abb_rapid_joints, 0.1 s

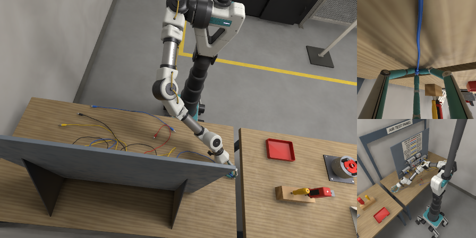R joints 67 4 -122 66 12 -14 14, 640 254 814, 42 61 -68, -57 76 33, 12, tips 0 -10 199, 8 9 198, -13 8 199. Torso joints 466. Base. Camera 907 -191 1964, -45 7 -89, -10 99 13
MoveAbsJ [67.4,4.0,-121.8,66.5,12.4,-14.0,14.3], vmax, fine, tool0;
g_MoveTo 12.2;
Set_thumb [0.0,-10.3,199.3];
Set_index [7.9,8.9,198.0];
Set_middle [-13.1,8.1,199.3];
Set_torso [465.7];
Set_base [0.0,0.0,0.0];

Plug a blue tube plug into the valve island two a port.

MoveAbsJ [67.9,4.1,-122.1,67.0,12.9,-13.9,14.4], vmax, fine, tool0;
g_MoveTo 0.0;
Set_thumb [0.0,-2.6,197.3];
Set_index [1.3,-3.8,193.8];
Set_middle [-12.9,8.2,199.4];
Set_base [0.0,-0.1,0.0];
